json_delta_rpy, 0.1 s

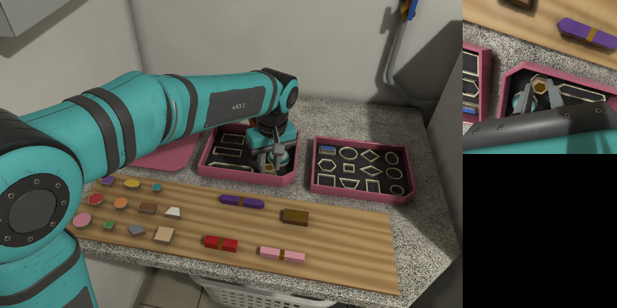R 567 -282 38, 0 0 -100, -41 91 0, 28. Camera -86 -274 678, 73 10 -68, 11 -99 -2

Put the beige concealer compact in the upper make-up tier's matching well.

{"arm": {"position": {"x": -0.1, "y": 0.0, "z": -1.2}, "grip": 0.19}}
